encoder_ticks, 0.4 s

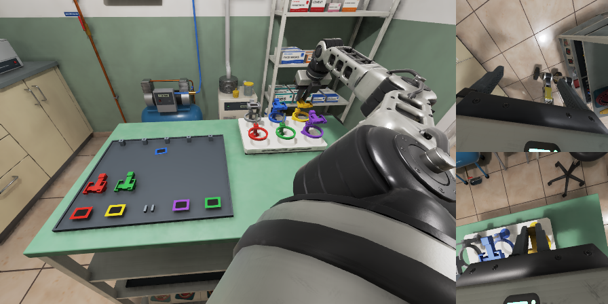R joints 116 102 -102 54 76 -72 4, 251 -813 982, 28 -34 -90, -78 -63 0, 15. L joints -30 124 33 98 118 -84 25, 420 358 1068, 0 0 -100, 0 -100 0, 110. Torso joints 401. Base. Head -55 40. Camera 89 -70 1284, 44 -63 -64, -82 -57 0
3366,3204,890,2666,2916,1228,2088,15,1704,3455,2423,3167,3393,1090,2332,110,401,0,0,2048,1423,2501

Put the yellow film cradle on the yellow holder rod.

3365,3206,888,2670,2917,1231,2090,36,1704,3455,2423,3167,3393,1090,2332,110,401,0,0,2048,1423,2501
